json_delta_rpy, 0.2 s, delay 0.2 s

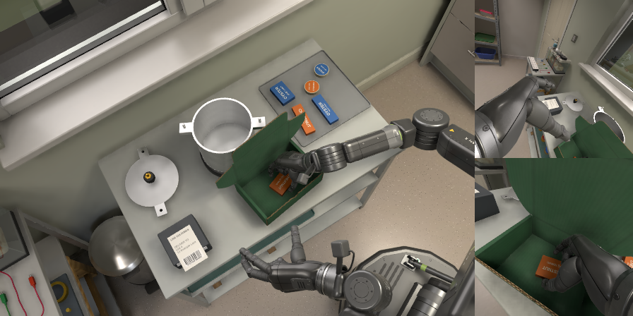R 616 -14 40, 4 40 -91, 100 -10 0, 41, tips 14 7 125, 15 83 125, 6 44 67, -10 41 59, -22 41 53. L 485 220 412, 74 -38 -56, -48 -88 -3, 96, tips 15 12 123, 24 -105 124, 6 -106 125, -10 -40 67, -21 -39 59. Base. Camera 366 349 1294, 30 -26 -92, -81 -58 -10

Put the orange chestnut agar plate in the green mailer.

{"right": {"position": {"x": -12.3, "y": -24.2, "z": 25.3}, "rotation": {"roll": 0.7, "pitch": -0.6, "yaw": -5.1}, "grip": 0.48, "middle": {"middle_x": 0.0, "middle_y": -0.4, "middle_z": 1.3}, "ring": {"ring_x": 0.1, "ring_y": 0.1, "ring_z": 1.5}, "little": {"little_x": 0.2, "little_y": -0.5, "little_z": 1.1}}}
